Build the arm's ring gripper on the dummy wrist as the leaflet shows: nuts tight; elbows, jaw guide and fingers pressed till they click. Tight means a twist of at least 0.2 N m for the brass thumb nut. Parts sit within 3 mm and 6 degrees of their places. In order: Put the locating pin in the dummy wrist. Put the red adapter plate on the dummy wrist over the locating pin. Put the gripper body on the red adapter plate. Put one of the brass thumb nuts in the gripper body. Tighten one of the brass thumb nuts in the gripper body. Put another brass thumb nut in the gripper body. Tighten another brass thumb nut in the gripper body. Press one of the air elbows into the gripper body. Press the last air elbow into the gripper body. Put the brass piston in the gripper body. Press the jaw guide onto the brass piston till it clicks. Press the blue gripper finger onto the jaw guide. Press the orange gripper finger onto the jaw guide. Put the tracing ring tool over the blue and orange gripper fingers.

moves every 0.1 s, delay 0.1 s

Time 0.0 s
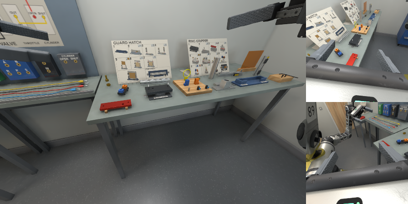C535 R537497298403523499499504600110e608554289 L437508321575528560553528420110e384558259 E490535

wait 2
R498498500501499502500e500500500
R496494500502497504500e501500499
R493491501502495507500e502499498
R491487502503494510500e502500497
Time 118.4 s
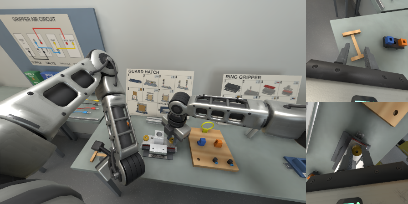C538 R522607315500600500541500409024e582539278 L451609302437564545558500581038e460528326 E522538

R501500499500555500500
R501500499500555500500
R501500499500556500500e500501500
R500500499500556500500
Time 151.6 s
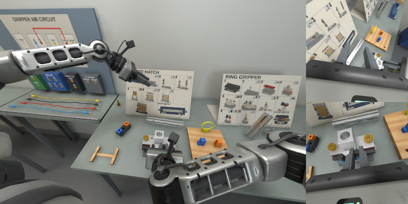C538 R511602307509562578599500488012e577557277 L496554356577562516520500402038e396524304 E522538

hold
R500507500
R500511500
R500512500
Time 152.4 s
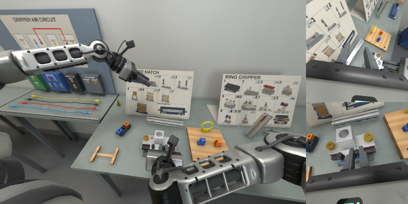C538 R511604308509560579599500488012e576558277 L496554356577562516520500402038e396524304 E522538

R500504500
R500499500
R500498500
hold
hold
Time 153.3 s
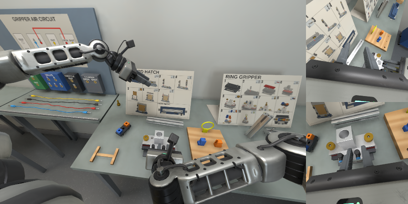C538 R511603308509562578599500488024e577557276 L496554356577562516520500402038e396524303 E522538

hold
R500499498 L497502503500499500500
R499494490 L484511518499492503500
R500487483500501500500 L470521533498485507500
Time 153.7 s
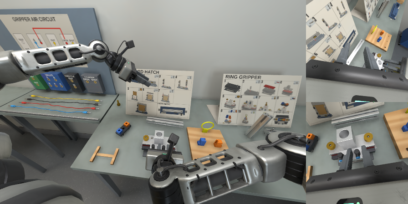C538 R511602306509562578599500488024e576557276 L493556359575563519525500403038e396524303 E522538

R512483484499503500500 L461525538497482508500
R528483490498506500500 L458525538497481507500e498501498
R542485499496508501500 L456523536497481506500e497498496
R551487505495510501500 L455522534497480506500e497502497
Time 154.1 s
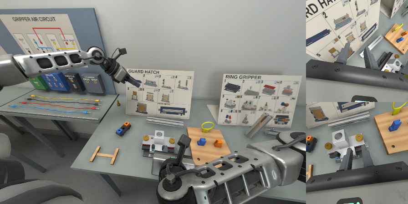C538 R522595301514565575598501481024e585554274 L475566375560572535551499414038e395525302 E522538

R555488508496510501500 L454522531497479505500e497503497
R555489509496510501500 L453525529498479504500
R556490510497510501500 L455527528499479502500
R556491510497510500500 L458532528499479501500
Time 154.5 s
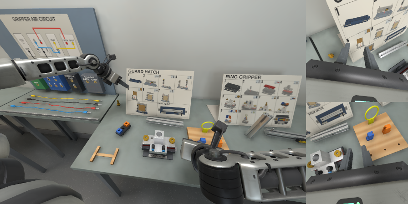C538 R546590305524570568594501466024e605547261 L455577389543576548575500434038e393527301 E522538

R556493508498509500500 L461536527499480501500
R556494507500509500500 L465539525500481501500
R557497506502508499500 L472543522501484500500
R557499504505507497500 L479544517501488500500
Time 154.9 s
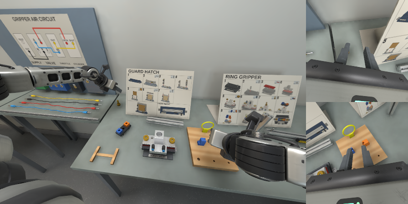C538 R571587308533570564589500454024e618542243 L439594400528577558590500457038e397530305 E522538

R557504500509505495500 L488533509500493500500
R552507497511503493500 L497518503
R532505496508501495500 L501507500
hold
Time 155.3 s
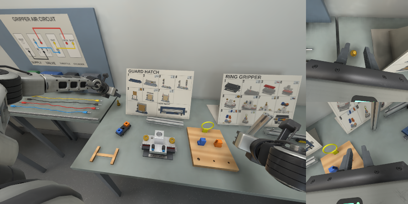C538 R592589308541558570586500450024e624543226 L436604402524577560593500463038e399533308 E522538

R500501500
hold
hold
hold
L500507501
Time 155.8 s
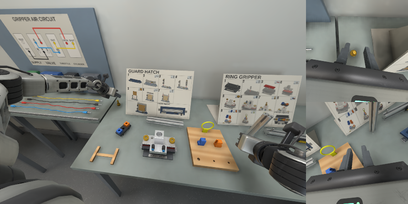C538 R592589308541558570586500450024e625543225 L436604402524577560593500463038e399533308 E522538

L500515501
L499518500
L499516500
L500514500
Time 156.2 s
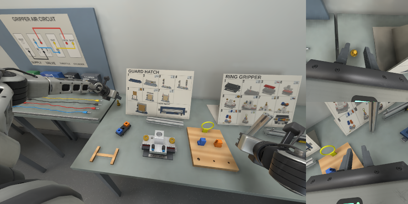C538 R592589307541558570586500450024e625543225 L436609402524577559593500463038e401534309 E522538

L500512500
hold
L500502500
hold
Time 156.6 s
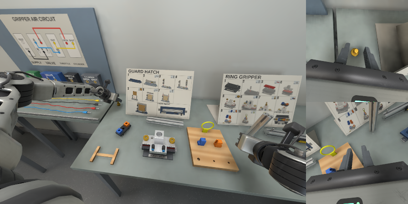C538 R592589307541558570586500450024e625543225 L436614402524577559593500463038e402536310 E522538

hold
L500500500500500500462
hold
hold
hold
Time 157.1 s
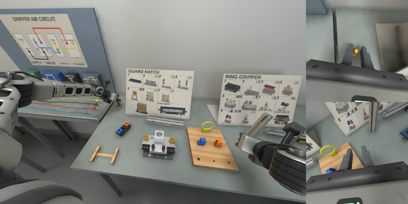C538 R592589308541558570586500450024e625543225 L436614402524577560593500463011e402537310 E522538

hold
hold
L501484499500501500500
L504467495500503501500
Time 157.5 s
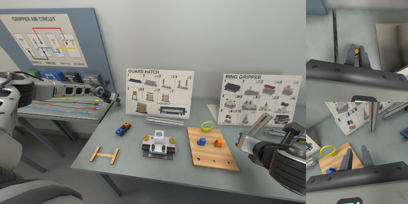C538 R592589307541558570586500450024e625543225 L436614402524577559593500462011e401536309 E522538

L514457484498508501500
L524457472497514501500
L530459464497518501500
L534463461497519502500
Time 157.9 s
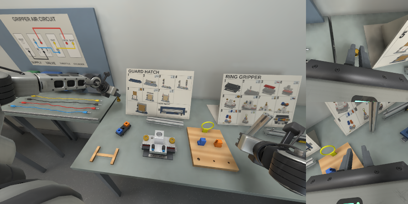C538 R592589308541558570586500450024e625543225 L443595393531579553586500449011e394531302 E522538

L537467460497519502500
L539471459497518502500
L541474459498517501500
L543477459499516500500
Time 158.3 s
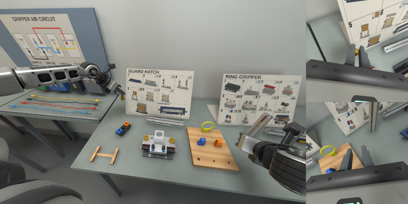C538 R592589308541558570586500450024e625543225 L457583378540581542572500430011e391529299 E522538

L545481459499514500500e503492503
L546484458500513499500e506491506
L546488457501512498500e506491506
L545491456501512498500
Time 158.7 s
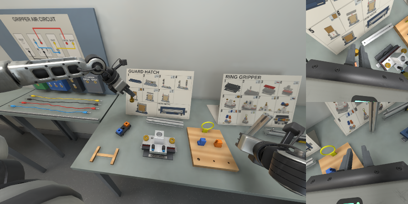C538 R592590307541558570586500450024e625543225 L476574360548582532555500416011e392527299 E522538

L543495455500513498500
L541499452500514497500
L538503449501515497500
L534508449501516497500
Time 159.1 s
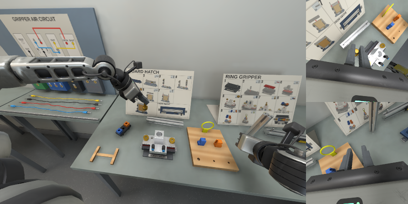C538 R592589308541558570586500450024e625543225 L495572340556580523538500407011e396524304 E522538

L529520452500515497500e513498513
L522529459500513497500
L512526476500508498500
L503518492
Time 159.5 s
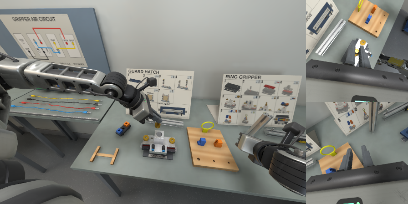C538 R592589308541558570586500450024e625543225 L508580320563577511517500401011e403523310 E522538

L500510499
L500505501
L500502501
hold
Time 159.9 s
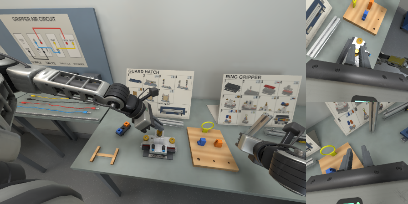C538 R592590308541558570586500450024e625543225 L509585318564576509514500401011e404526311 E522538

hold
L499503500
L499506500
L500507500
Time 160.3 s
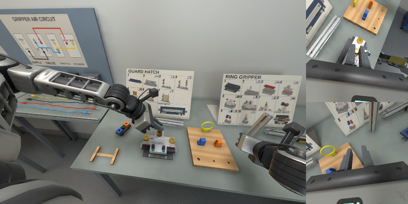C538 R592590308541558570586500450024e625543225 L509586318564577509515500401011e404526311 E522538

L500506500
hold
hold
L500500500
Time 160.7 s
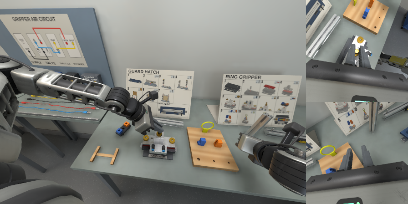C538 R592590307541558570586500450024e625543225 L509588318564577509515500401011e404527311 E522538

hold
L500501500
L500506500
L500512500
L500515500
L500513499
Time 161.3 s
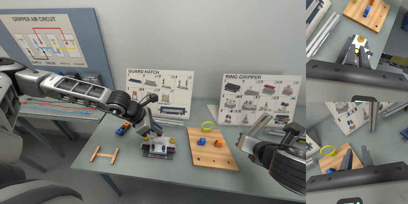C538 R592590307541558570586500450024e625543225 L509593318564577509515500401011e405529312 E522538

hold
L499502500
hold
hold
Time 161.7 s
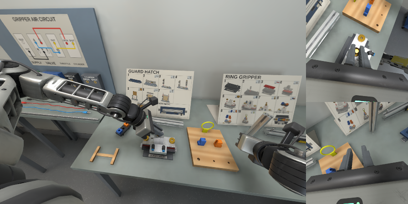C538 R592590308541558570586500450024e625543225 L509594318564576509514500401011e405530312 E522538

L499502500500500501540
L499502500500500501540
L500502500500500500540
L500500500500500500516
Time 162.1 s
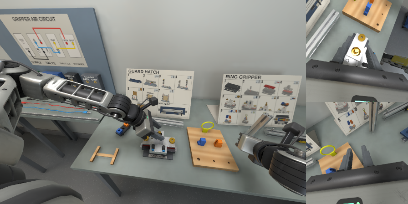C538 R592590307541558570586500450024e625543225 L509595317564577509514500401052e405530312 E522538

hold
hold
L497496500
L492489499
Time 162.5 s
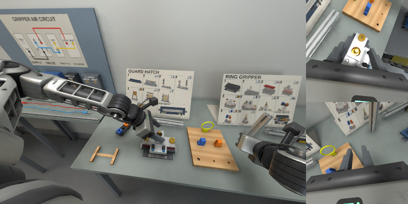C538 R592590307541558570586500450024e625543225 L509594317564577509514500401065e405530312 E522538

L488483498
L488479498
L491474498e489490488
L496468499e492487491
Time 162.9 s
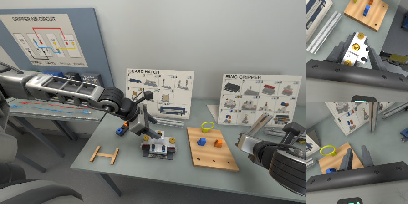C538 R592589308541558570586500450024e625543225 L504586317564576509514500401065e400528308 E522538

L499472500
L500486500
hold
hold
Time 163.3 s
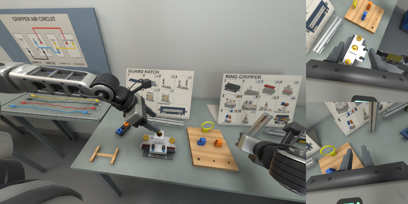C538 R592589308541558570586500450024e625543225 L503577317564577509514500401065e397524305 E522538

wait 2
L502500500500501500500
L503500499501502500500
L504501498501503500500e502503503
L506501497502503500500e504505505
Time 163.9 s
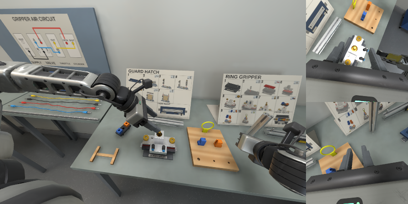C538 R592589308541558570586500450024e625543225 L504577316564576509512501401065e398525306 E522538

L508500497502503500500e507505507
L509500496502505499500e505506506
L510500496503505499500e507508507
L513499495503505498500e508508508
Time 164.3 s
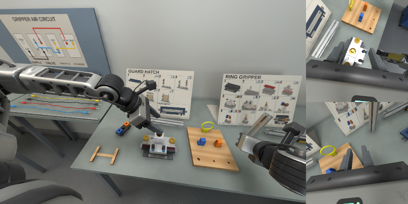C538 R592589308541558570586500450024e625543225 L508578315565576507506504400065e401527309 E522538

L515499493503506498500e509509509
Re500497501 L516499493503506498500e509514510
Re500495501 L517497493503507497500e511517509
Re500497501 L518497492503507495500e511518508
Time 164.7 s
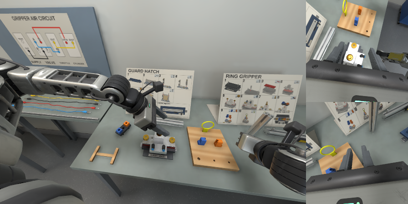C538 R592589307541558570586500450024e625542225 L514577312568573505498509400065e406533313 E522538

L519496492503506494500e512520507
L520493492503505493500e512524506
L519492493502504493500e512528504
L519491494502503492500e512530502
